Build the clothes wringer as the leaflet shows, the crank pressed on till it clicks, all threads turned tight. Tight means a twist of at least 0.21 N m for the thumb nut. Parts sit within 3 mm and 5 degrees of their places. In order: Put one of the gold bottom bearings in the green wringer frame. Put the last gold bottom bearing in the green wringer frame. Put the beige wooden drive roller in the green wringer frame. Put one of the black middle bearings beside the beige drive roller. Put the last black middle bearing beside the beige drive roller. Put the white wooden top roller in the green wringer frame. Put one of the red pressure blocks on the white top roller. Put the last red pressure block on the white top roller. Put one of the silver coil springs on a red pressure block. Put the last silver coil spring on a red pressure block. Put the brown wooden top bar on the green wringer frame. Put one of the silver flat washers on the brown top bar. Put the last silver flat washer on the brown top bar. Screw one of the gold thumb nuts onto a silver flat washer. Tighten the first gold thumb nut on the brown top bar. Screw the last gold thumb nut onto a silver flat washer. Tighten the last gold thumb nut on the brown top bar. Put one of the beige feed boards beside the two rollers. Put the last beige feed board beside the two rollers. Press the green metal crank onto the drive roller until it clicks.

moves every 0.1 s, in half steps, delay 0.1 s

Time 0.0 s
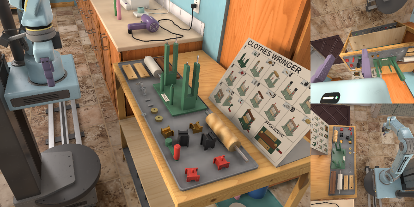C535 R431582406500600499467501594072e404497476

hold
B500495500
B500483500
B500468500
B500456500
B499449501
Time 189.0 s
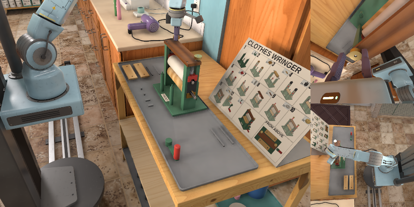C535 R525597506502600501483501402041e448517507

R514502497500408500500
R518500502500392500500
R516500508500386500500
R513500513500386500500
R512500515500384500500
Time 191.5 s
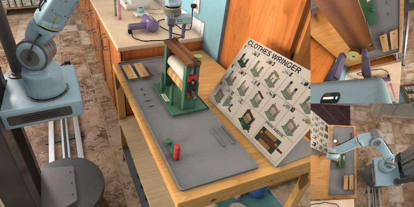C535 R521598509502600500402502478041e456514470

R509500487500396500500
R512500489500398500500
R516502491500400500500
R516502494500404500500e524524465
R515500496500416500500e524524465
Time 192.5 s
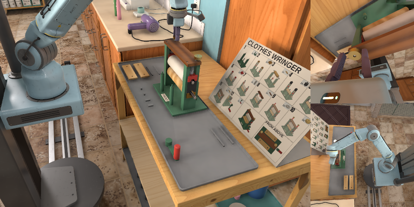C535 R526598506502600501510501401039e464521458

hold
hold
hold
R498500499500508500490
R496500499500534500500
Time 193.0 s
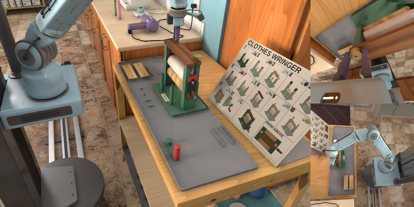C535 R526598506502600501510501400028e464521458

R493500500500562500500
R489500502500584500500
R488500504500596500500
R489500505500600500500
R490500508500604500500
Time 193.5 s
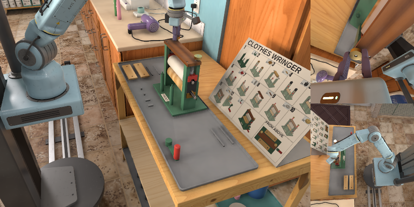C535 R524598507502600500443501418028e460517464

R492500509500604500500
R495500511500602500500
R497500512500604500500
R499500512500606500500e495498525
R501500513500608500500
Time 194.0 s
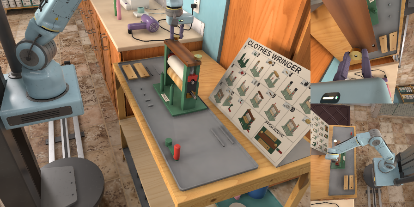C535 R522598509502600499400502491028e457515471

R504500512500608500500
R507500512500608500500
R509500508500610500500
R510500507500614500500
R512500503500614500500
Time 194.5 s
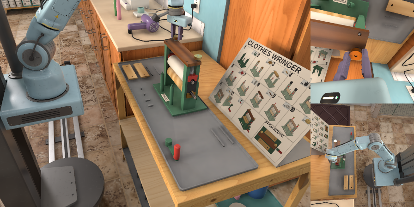C535 R524598513501600499441501581028e456515479

R513500502502614501500
R513500499502612501500
R512500496500612500500
R512500493500614500500
R510500490500614500500
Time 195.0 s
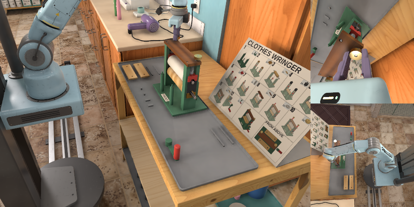C535 R527598513500600500542500591028e456516487

R508500488500614500500
R506500487500614500500e497502515
R502500487500612500500
R500500486500612500500
R497500486500612500500
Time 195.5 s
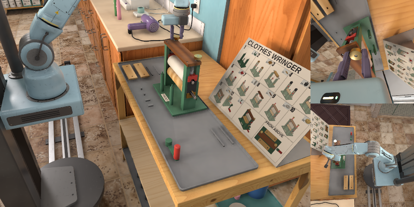C535 R529598510500600501600500506028e455517493

R495500487500612500500
R491500489500612500500
R490500490500614500500
R488500492500612500500
R487500494500608500500
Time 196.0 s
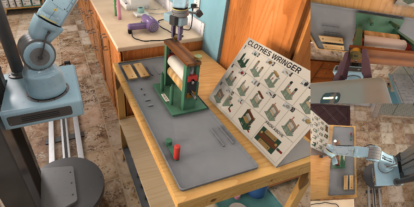C535 R528598507502600501554500416028e451517500

R488500497500598500500
R491500499500576500500
R496500499500538500500
R498500499500510500500
hold
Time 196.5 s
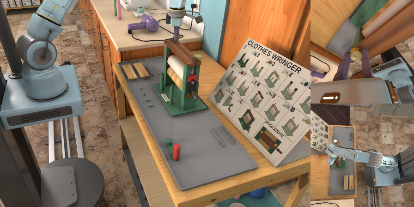C535 R525598506502600500481501402028e448518508

hold
R500500500500500500513
hold
R500500500500498500500
hold
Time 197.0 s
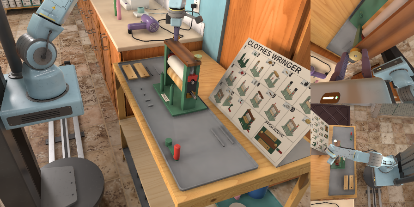C535 R525598506502600500480501402039e448518508

R502500497500486500500e502502504
R506500492500460500500
R510500492500430500500
R514500497500406500500
R517500504500392500500
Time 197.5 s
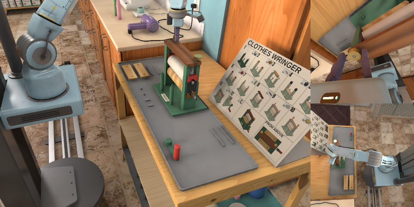C535 R527598505502600501519500402041e450517504

R518500510500386500500
R515498513500386500500
R510500517500386500500
R507500519500386500500
R502500518500386500500
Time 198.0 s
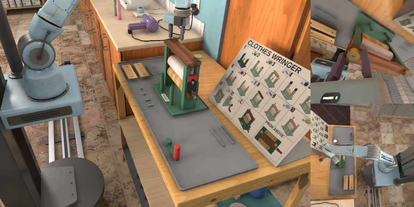C535 R530598508501600501591500460041e454518497

R499500519500384500500
R495500518500386500500
R492500516500386500500
R488500514500386500500
R485500512500386500500
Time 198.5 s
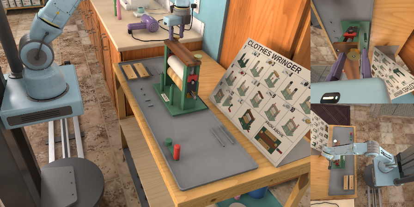C535 R530598513500600501579500562041e457517491

R482500509500386500500
R481500504498384499500
R481500499498386499500
R481500497500386500500
R483500493500386500500
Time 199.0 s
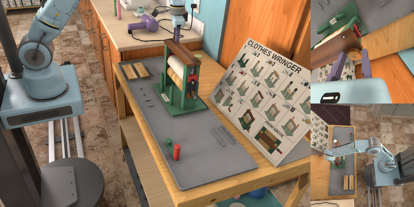C535 R525598514500600499483501599041e456515485

R486500488500386500500e500496461
R487500487500390500500e501496460
R491500484500392500500
R494500484500392500500
R498500482500394500500
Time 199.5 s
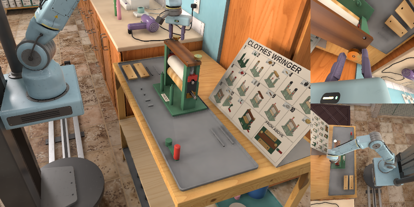C535 R521598511501600499403502523041e456514474

R501500481500398500500
R504500483500398500500
R510500485500396500500
R512500486500396500500
R512500489500398500500
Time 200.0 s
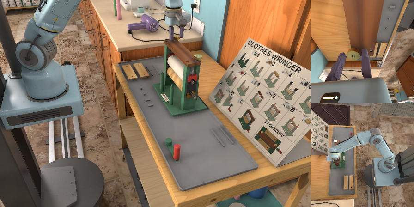C535 R522598507502600500420501439041e458515467

R516500491500398500500
R516500494500404500500e524524465
R514500497500420500500e524526468
R510500500500442500500
R504500508500472500500
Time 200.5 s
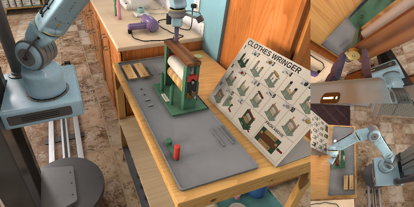C535 R526598505502600501503501400041e463521458

R500500510500492500479
R498502506
hold
hold
hold
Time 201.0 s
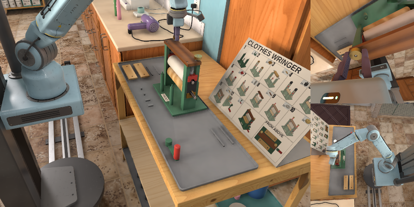C535 R526598506502600501511501401028e464521458

hold
R498500499500514500500
R496500499500540500490
R493500500500568500500
R489500502500588500500
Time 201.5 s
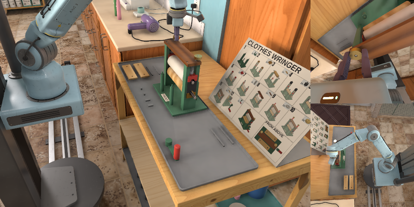C535 R526598506502600501497501400028e463521459

R489500505500598500500
R491500506500602500500
R490500508500602500500
R493500510500604500500
R495500511500604500500
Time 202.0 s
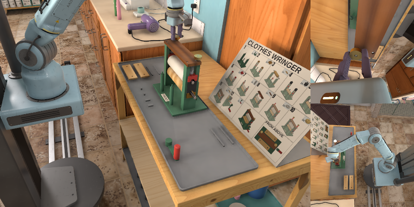C535 R523598508502600500420501440028e459516466

R498500511500604500500
R499500512500606500500
R502500511500606500500
R505500511500608500500e499500526
R506500509500610500500e500502524
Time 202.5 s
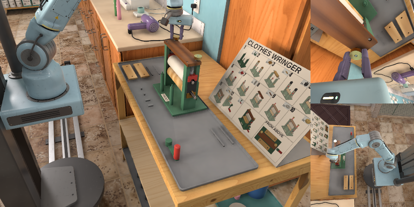C535 R523598511501600499406501535028e457515475

R509500508500612500500
R510500507500612500500
R512500503499614502500
R512500501499614502500
R513500499500614500500
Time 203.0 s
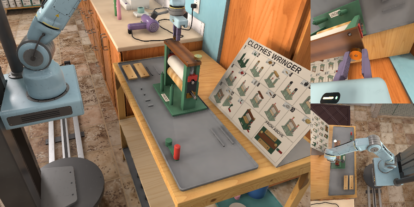C535 R525598513500600499483501599027e457516483

R511500495500612500500
R510500492500612500500
R508500491500612500500
R508500488500614500500
R505500486500614500500
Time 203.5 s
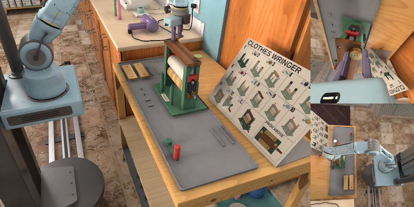C535 R529598512500600500579500562027e456517490

R502500487500614500500
R499500487500612500500e493500517
R497500486500614500500
R493500488500612500500
R491500489500612500500
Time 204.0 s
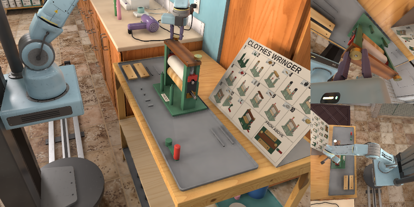C535 R529598508501600501592500460027e454517496

R490500490500612500500
R488500492500612500500
R488500497502608501500
R489500498500598500500
R491500499500568500500
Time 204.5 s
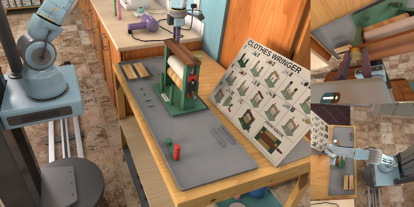C535 R526598506502600501511501401027e449517505

R496500499500530500500
hold
hold
R499500497500500500513
hold
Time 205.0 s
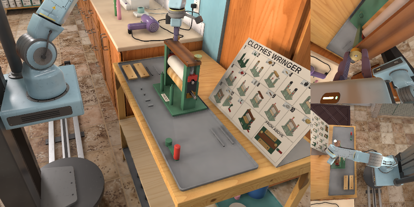C535 R525598506502600500480501402027e448518508

hold
hold
R502500501500492500500
R503500495500468500500e507502497
R508500491500442500500
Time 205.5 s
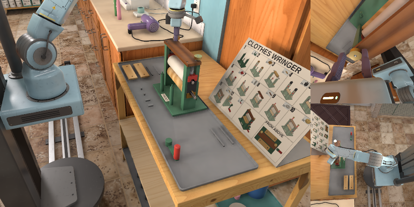C535 R525598506502600500485501401041e448518508

R513500495500416500500
R518500502500396500500
R516500508500390500500
R514500512500388500500
R513498513500390500500
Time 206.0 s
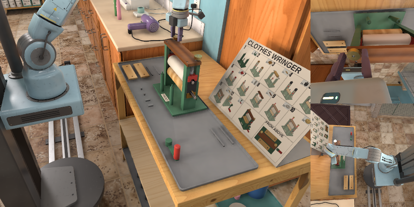C535 R529598506502600501558500419041e452518501

R510500517500392500500
R505500518500390500500
R500500517500390500500
R498500518500390500500
R495500518500394500500
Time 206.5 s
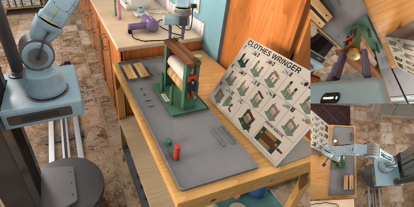C535 R531598510500600501599499510041e456518494

R493500514500410500500
R492500509500432500500
R492500502500462500500
R493500496500490500480
R496500495500500500500
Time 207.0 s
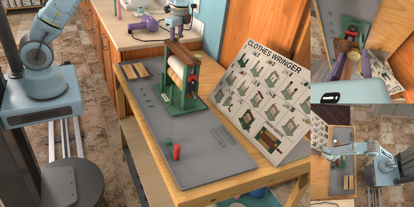C535 R529598513500600501568500573041e456517491

hold
R500500500
hold
hold
R500500500500508500500
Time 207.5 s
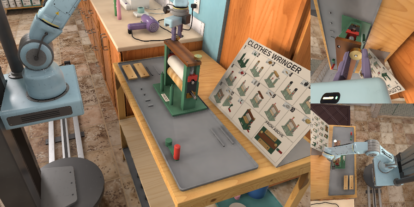C535 R528598512500600501568500573028e456517490

R502500497500532500490
R504500493500562500500
R504500491499590502500
R503500488499608502500
R502500487500616500500
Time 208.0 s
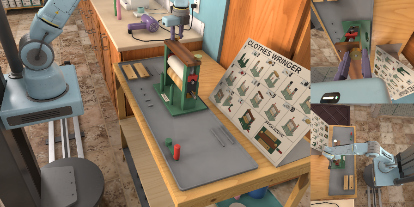C535 R529598511500600501592500539027e455517493

R499500487500618500500
R496500485500620500500e490500522
R495500487500616500500
R491500489500608500500
R490500493500592500500
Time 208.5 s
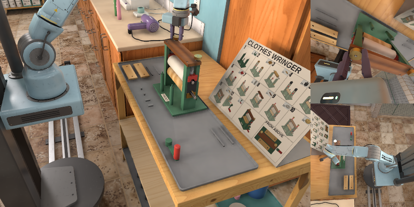C535 R529598507501600501577500437029e452517500

R495500497502554501500
R498500499
hold
hold
R501500498500502500510
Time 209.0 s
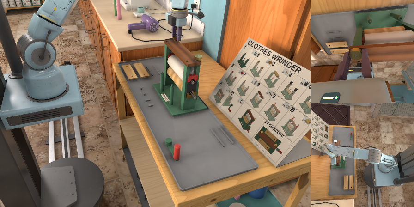C535 R527598507502600501545500411028e451517503

hold
R500500500
hold
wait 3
R501500498
R499492497
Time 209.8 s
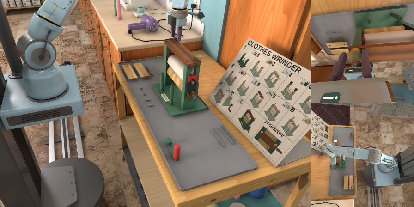C535 R527598506502600501544500410038e451517503

R492468502499494502500
R478452511499486502512
R448468530501470503500
R425498543499456504500
R422530544498450506500
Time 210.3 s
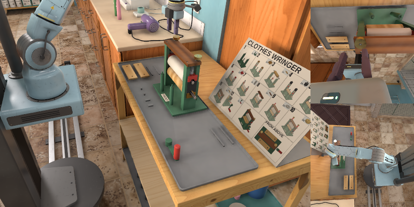C535 R522591509501600501554500416038e445513502

R431554540498450506500
R441572533500450507500
R445582531500450507500
R448586530500450507500
R448588530503448507500
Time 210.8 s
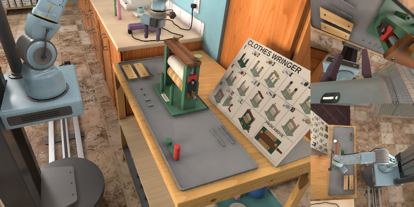C535 R504606519495600499587503450050e440511504

R447586529504448508500
R448586527503450507500
R448586530503450507500
R448586530504450508500e535534519
R450582527504452508500e535536519
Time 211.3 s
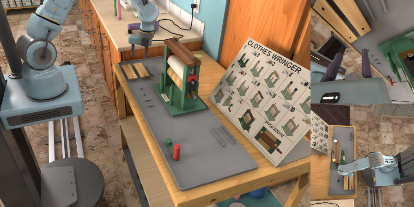C535 R490631528490599497599510497050e446517510

R455574523503458507500e530536523
R465554520502468504500
R480532511502480504500
R491514506
R499504502500498500500
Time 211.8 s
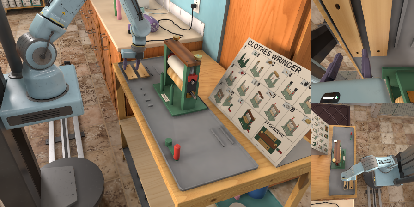C535 R479648533486599495594515531050e453526515

hold
hold
R500518500
R498534499
R500534500
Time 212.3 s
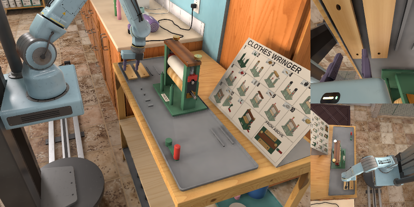C535 R479649534486599495594515532050e454527516

R500522500
R500514500
R500510500500500500486
R498504499
hold
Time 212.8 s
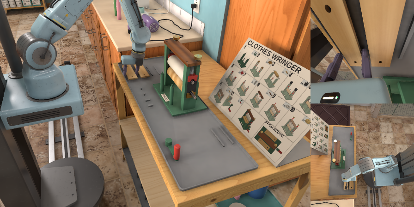C535 R479656534486599495594515532050e457531518

hold
hold
hold
R500500500500500500490
hold
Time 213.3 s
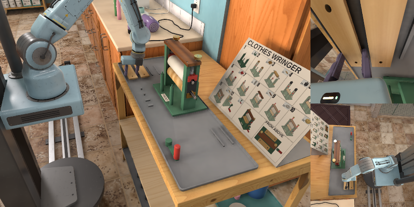C535 R479656534486599495594515532043e456531518

hold
R500480500
R507462500
R535454505499500502500
R566458509499500504500
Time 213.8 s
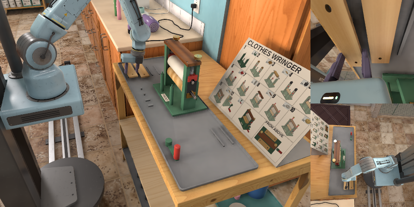C535 R479651534486599495594515532043e455528517

R588462509498500506500
R595464509498500506500
R599464511498500506500
R600464512498500503500
R599466511498500503500
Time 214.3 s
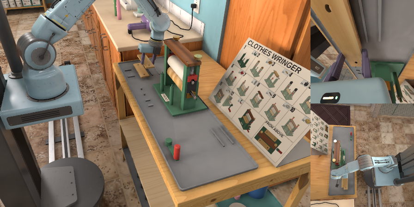C535 R502641536481598493593520532043e461532514

R599466511498500506500
R594468508
R588470506499500504500
R581472495498500503500
R577478475498500503500
